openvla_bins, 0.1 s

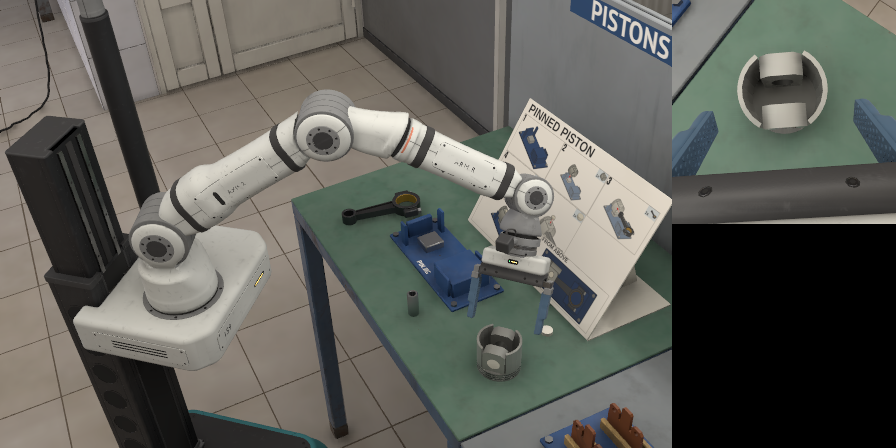R 300 168 1446, -16 98 14, -90 -20 40, 110. Camera 1136, -10 -78 -61

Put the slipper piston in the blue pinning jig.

129 129 128 128 128 128 223
